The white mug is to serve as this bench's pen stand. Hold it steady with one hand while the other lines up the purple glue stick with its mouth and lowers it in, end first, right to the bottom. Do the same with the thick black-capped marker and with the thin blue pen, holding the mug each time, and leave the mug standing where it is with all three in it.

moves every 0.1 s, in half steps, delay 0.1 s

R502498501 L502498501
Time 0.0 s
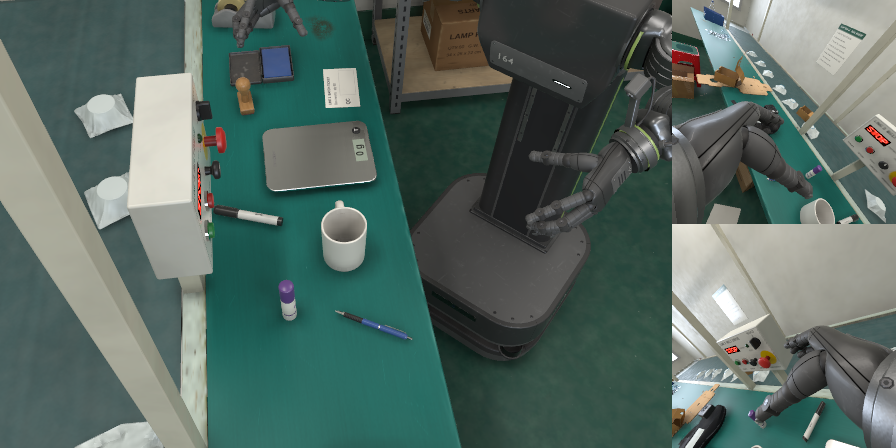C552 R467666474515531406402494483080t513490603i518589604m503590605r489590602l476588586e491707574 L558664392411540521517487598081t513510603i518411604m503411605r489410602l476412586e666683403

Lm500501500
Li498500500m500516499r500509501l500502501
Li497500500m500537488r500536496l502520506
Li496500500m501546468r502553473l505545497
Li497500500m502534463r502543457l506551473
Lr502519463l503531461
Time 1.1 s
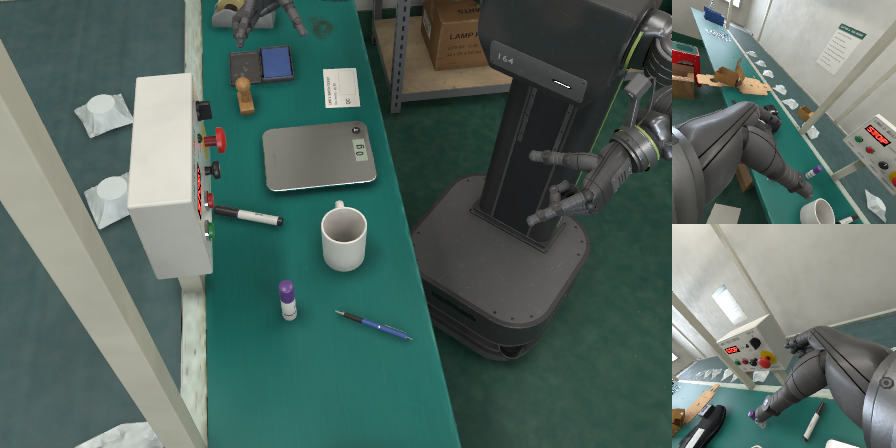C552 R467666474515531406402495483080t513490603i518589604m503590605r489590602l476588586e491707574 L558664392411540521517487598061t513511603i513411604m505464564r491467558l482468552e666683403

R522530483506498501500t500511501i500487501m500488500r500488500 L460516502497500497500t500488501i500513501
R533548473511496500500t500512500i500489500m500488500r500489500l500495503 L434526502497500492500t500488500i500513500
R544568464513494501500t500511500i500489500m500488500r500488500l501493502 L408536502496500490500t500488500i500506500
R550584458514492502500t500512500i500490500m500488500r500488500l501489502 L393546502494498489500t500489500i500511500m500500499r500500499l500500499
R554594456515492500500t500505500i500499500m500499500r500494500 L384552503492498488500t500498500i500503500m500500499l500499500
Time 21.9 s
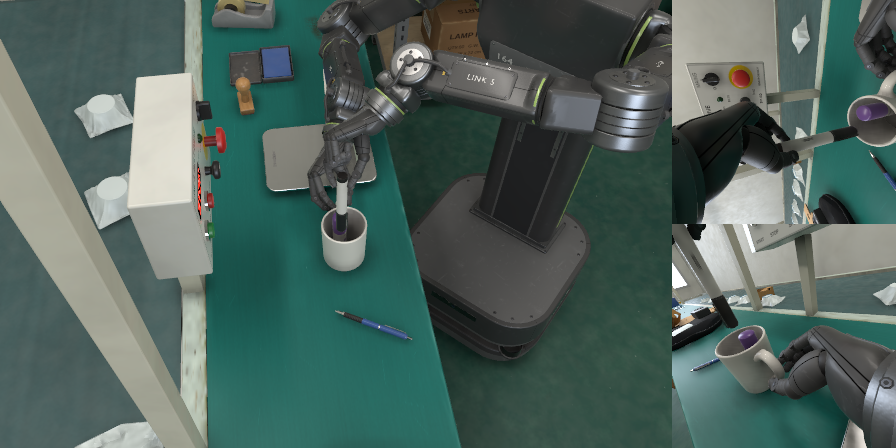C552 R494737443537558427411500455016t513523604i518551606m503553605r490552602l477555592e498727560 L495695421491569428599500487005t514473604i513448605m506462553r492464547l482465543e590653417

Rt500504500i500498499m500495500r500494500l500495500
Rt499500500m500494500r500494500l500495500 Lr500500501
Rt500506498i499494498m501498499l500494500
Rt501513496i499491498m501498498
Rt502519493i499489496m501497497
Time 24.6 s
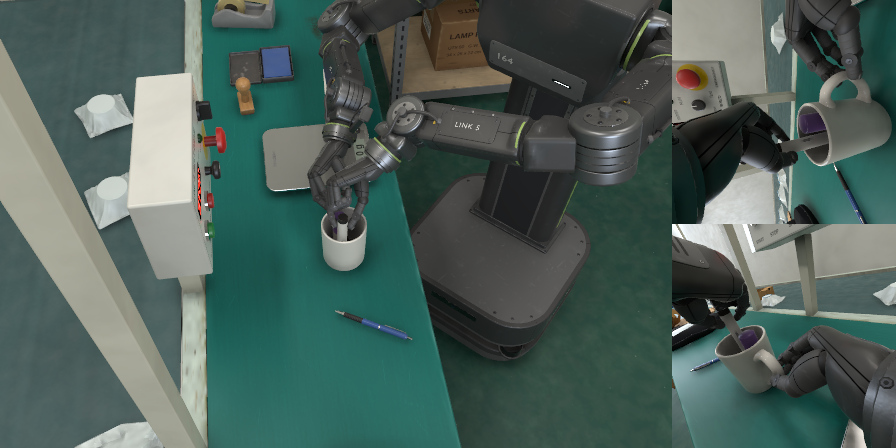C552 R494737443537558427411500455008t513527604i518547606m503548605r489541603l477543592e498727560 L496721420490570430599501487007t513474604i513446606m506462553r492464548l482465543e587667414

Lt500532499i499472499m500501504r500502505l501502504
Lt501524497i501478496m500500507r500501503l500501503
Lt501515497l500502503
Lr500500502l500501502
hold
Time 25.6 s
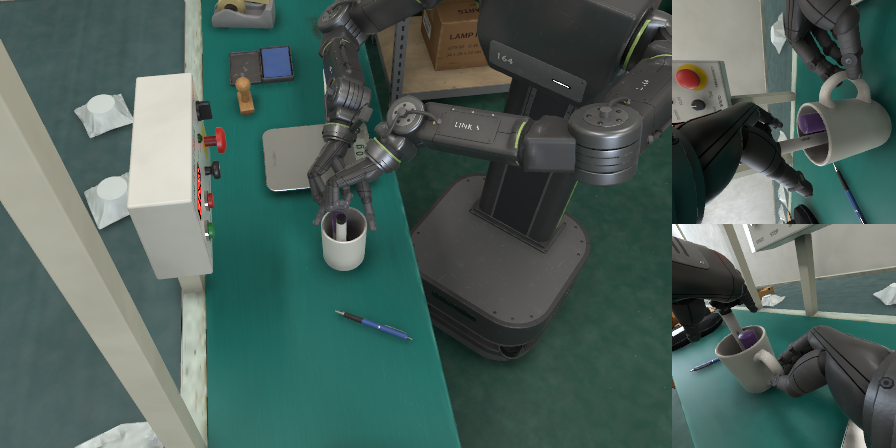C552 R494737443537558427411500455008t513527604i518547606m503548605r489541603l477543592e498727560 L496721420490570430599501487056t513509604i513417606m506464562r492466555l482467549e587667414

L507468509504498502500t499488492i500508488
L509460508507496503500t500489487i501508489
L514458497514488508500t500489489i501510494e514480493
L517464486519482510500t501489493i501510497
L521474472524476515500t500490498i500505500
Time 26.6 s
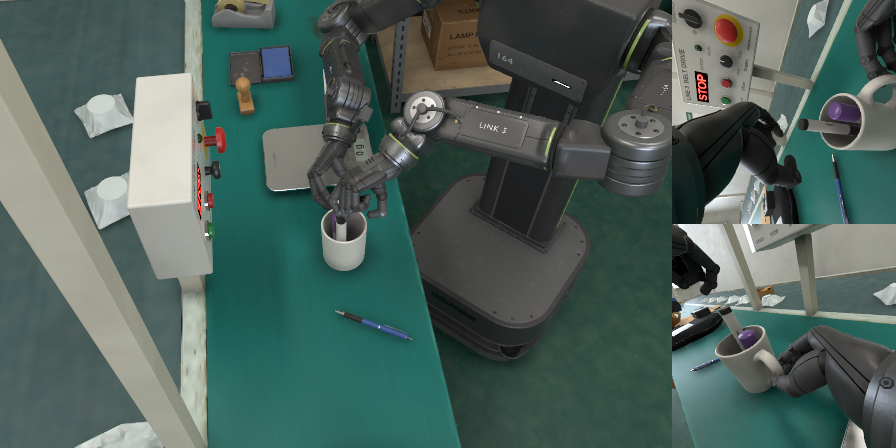C552 R494737443537558427411500455008t513527604i518547606m503548605r489541603l477543592e498727560 L501712415493584447598515510018t514483591i514441591m506464562r492466555l482467550e595666409

L529506452530472517500t500498499i500503499
L529510452530472517500t501498500i500501500e540520478
L531514452532472518500t500497499i500503499
Rt503517494i499489496m500494497 L530516454531472520500t501494498i501505498m500500498r500500498l501500498
L530520454532472518500t500499500i500499500m500500501r500501500l501500500
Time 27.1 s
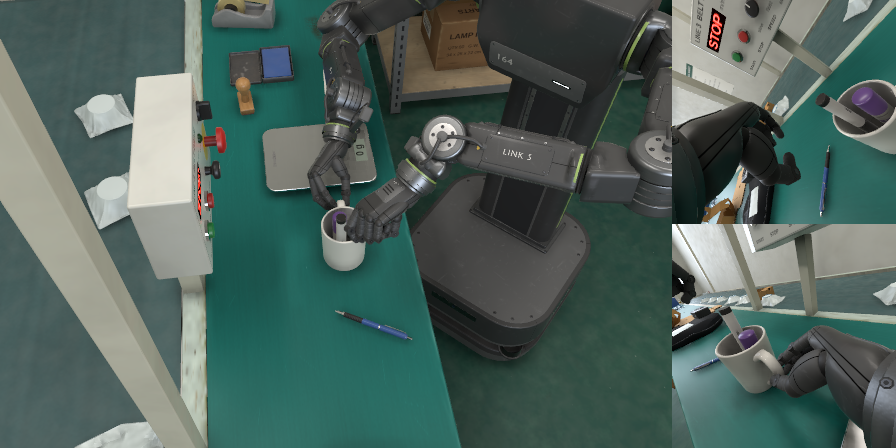C552 R494737443537558427411500455008t513527604i518547606m503548605r489541603l477543592e498728560 L507715404490594468590522537012t514479590i514444591m506464562r492466555l482467550e604671403

L530524454530472517500t500501501i499497501r500500501l500500501
L529526453530472517500
L528530455530472517500
L527532457530472517500
L528536460530472517500
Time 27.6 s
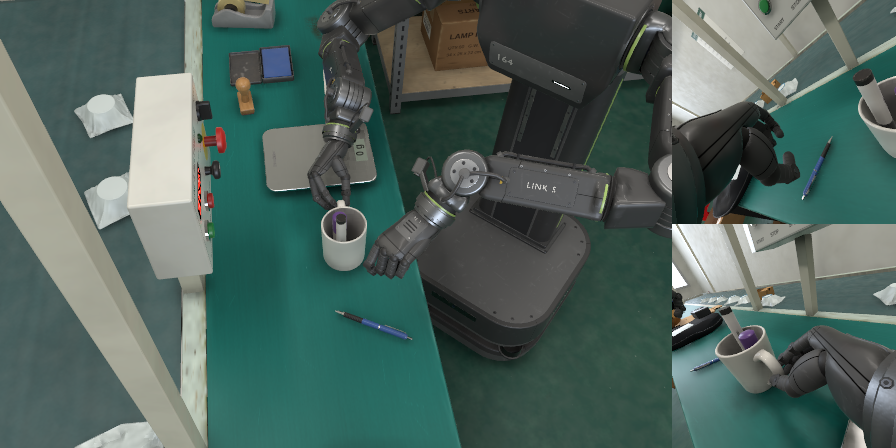C552 R494737443537558427411499455008t513527604i518547606m503548605r489541603l477543592e498728560 L513720395482598487577522560013t514478590i514442591m506464563r492466556l482467550e613678400

L527538462531472520500
L526542463531472520500e533534494
L523544466531472520500
L522546468530472517500
L520548474530472517500
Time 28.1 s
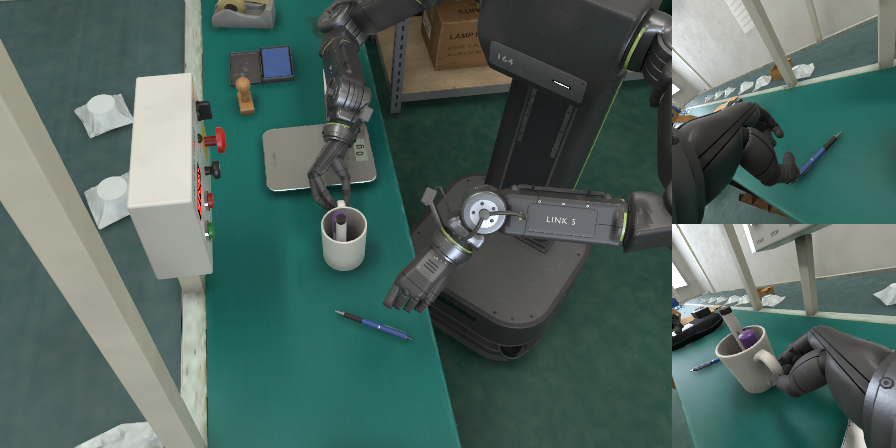C552 R494737443537558427411499455008t514527604i518547606m503548605r489541603l477543592e498727560 L518729388470595504560516578013t514479590i514442591m506464563r492466556l482467550e620686398

L517550475530472517500
L515550480530474517500
L513546484526476515500
L511536489519482510500
L507524494514488508500
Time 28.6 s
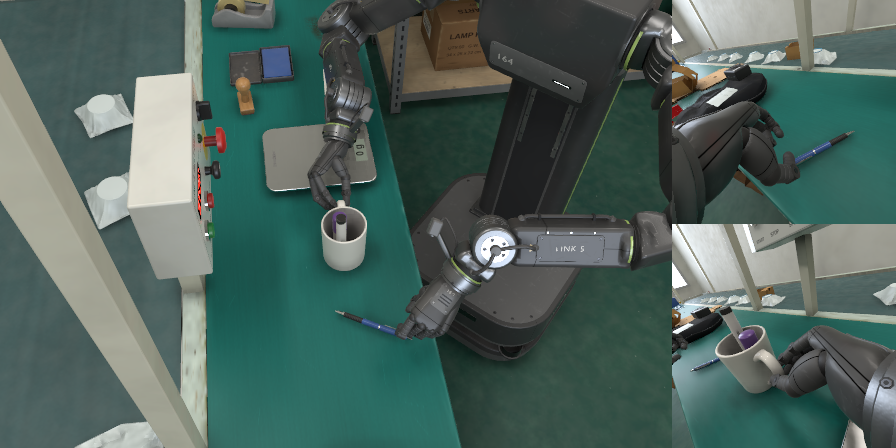C552 R494737443537558427411499455008t514527604i518547606m503548605r489541603l477543592e498727560 L520739383457589517542503591013t514479590i514442591m506464563r492466556l482467550e625694399

L503512497
L503504499503496503500
L502500501
hold
hold
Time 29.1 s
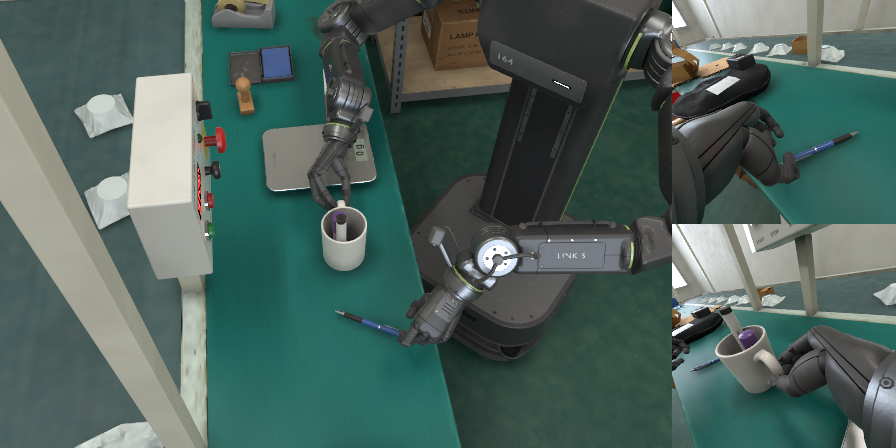C552 R494737443537558427411499455008t514527604i518547606m503548605r489541603l477543592e498727560 L521742382453586519538500592013t514479590i514442591m506464563r492466556l482467550e626697399

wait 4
L499508502
L497516503
L494532504501500498500
L493544506e482516507
L493548506
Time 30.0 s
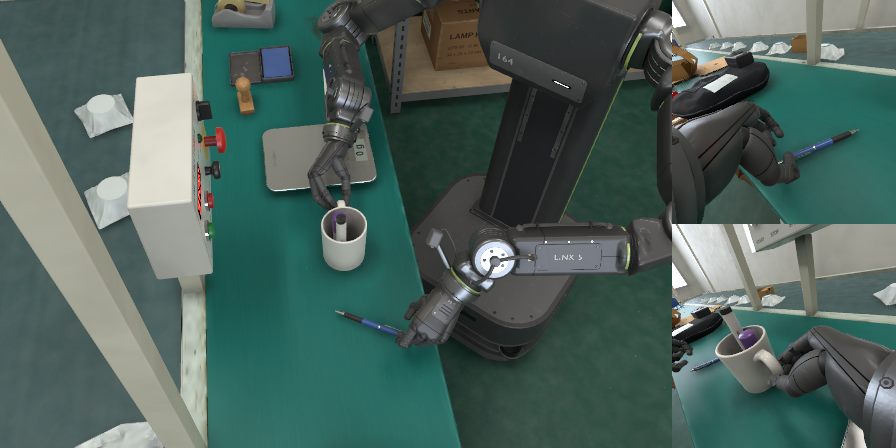C552 R494737443537558427411499455008t514527604i518547606m503548605r489541603l477543592e498727560 L520744383454587519538500592013t514479590i514442591m506464563r492466556l482467550e625699400

L493544506
L496532505
L497520501
hold
Rt501517494
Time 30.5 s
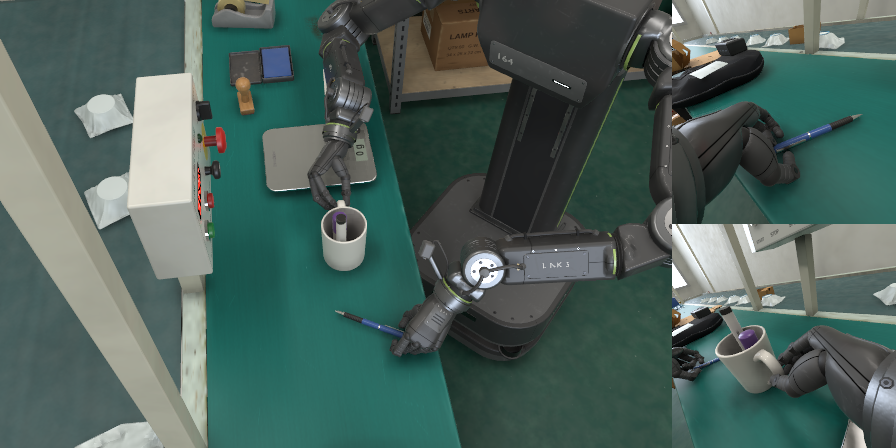C552 R494737443537558427411499455008t514527604i518547606m503548605r489541603l477543592e498727560 L518753384454587519538500592013t514479590i514442591m506464563r492466556l482467550e622702401

R502498501 Lm499500500
Lt500501500
Li500500501
hold
Lt500500501
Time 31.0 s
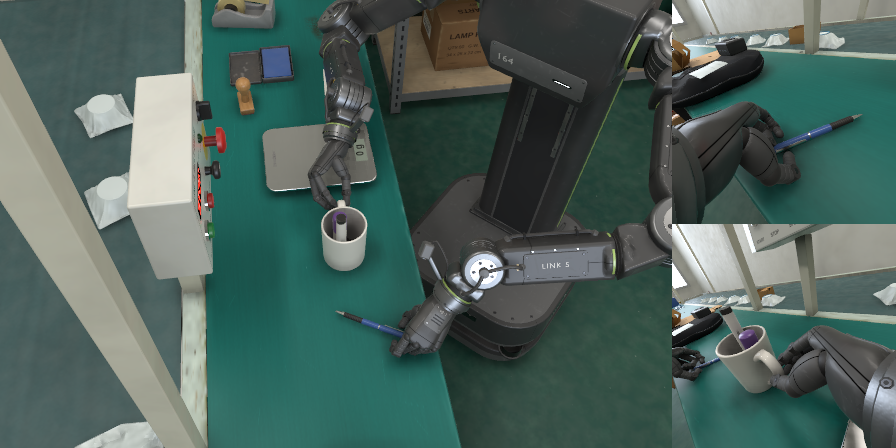C552 R494737443537558427411499455008t513527604i518547606m503548605r489541603l477543592e498727560 L518753383454587519538500592013t514479590i514443591m505464562r492466556l482467550e622702401

L501502503
Li500499501
hold
hold
Lt500498501i500502501
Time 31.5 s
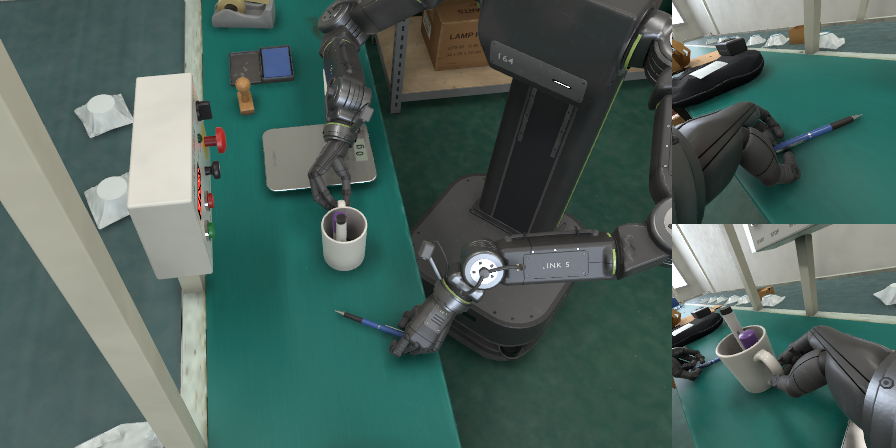C552 R494737443537558427411499455008t513527604i518547606m503548605r489541603l477543592e498727560 L518753383454587519538500592013t514479590i515443591m505464562r492466556l482467550e622702401

Lt500495500i500505500
hold
Li500505500
Li501505500
Lt500498500i501505500
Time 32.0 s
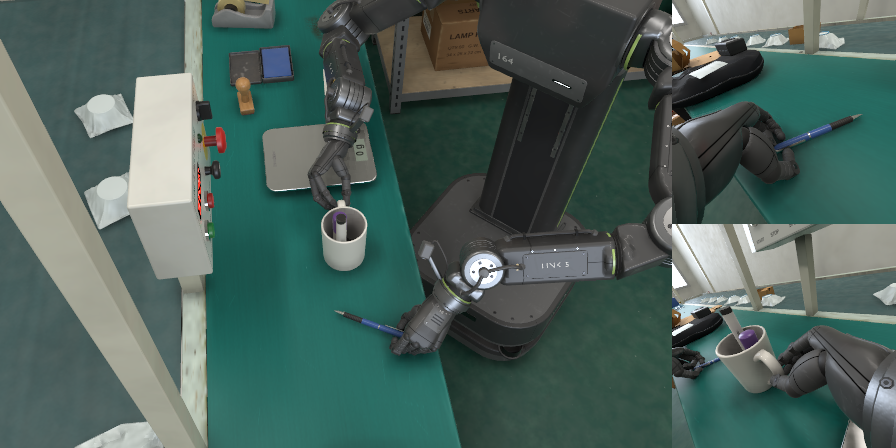C552 R494737443537558427411500455008t513527604i518547606m503548605r489541603l477543592e498727560 L518753384454587519538500592006t515475590i515447592m505464562r492466556l482467550e622702401

Lt499503500i500505500
Li500505500
Lt500501500i500501500
Lt500496499i500502498m501500500r500500499l500500499
Lt500493498i501504497m501500498r500500497l501500498
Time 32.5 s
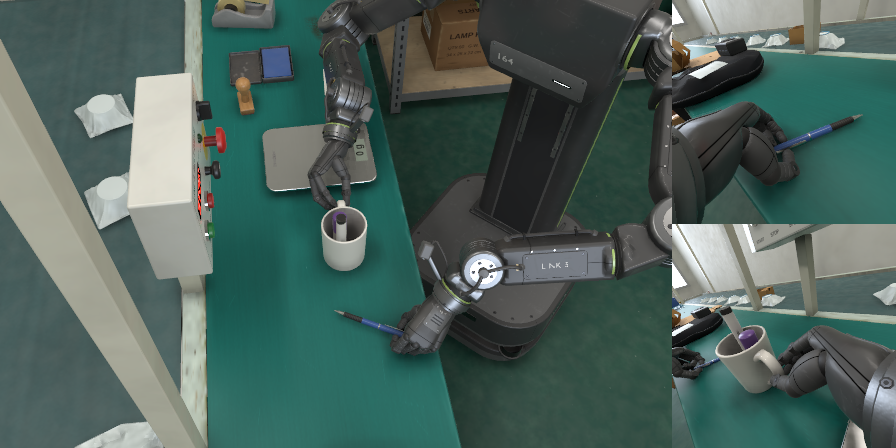C552 R494737443537558427411500455008t513527604i518547606m503548605r489541603l477543592e498727560 L518753383454587519538500592005t515476590i515453592m505464562r492466556l482467550e622702401

Lt500493498i501505497m500500497
Ll501500498
L502498501i501506498m500500497r500500498l500500498
L502492501t500494499r500500498l500500498
L502476501496504498500t500494498m500500497r500500498l500500498
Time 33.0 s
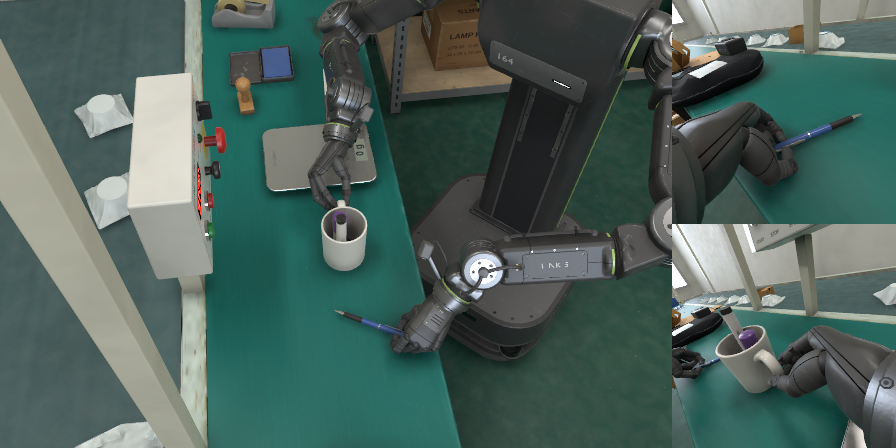C552 R494737443537558427411500455008t513527604i518547606m503548605r489541603l477543592e498727560 L518753384454587519538500592002t515473590i516453591m505464558r492466552l482467547e622702401

L501454503493508497500t500496499i501504498r500500498
L500424504483514495500t500498499i500503498m500500497r500500498l500499498
L499402508475518492500m500499499r500499498e500440485
L495384511470522489500
L494378515467526486500
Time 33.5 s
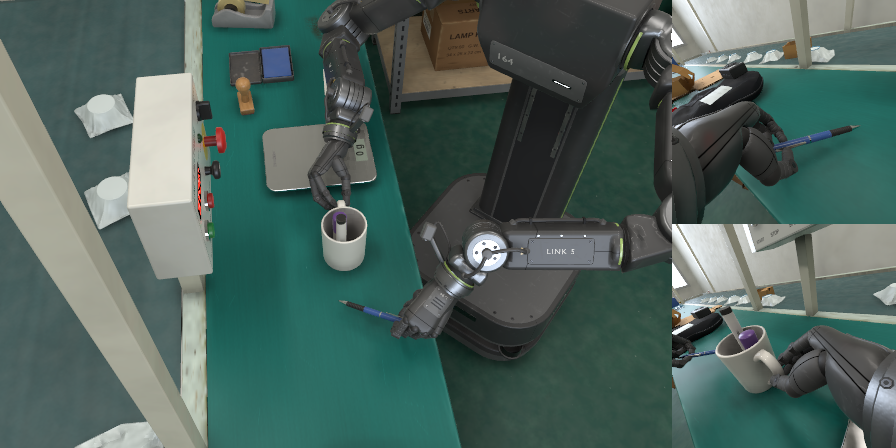C552 R494737443537558427411500455008t513527604i518547606m503548605r489541603l477543592e498727560 L518740384459590513546508589003t514474590i515453592m505463555r492466549l482466544e623697400

L491380520465528485500t501496499i501504498
L491384522465528485500t501497499
L491392527465528485500i501503498r499500501l500500501e481430498
L490398528465528485500m500500501e480432502
L488404532465528485500e481434505
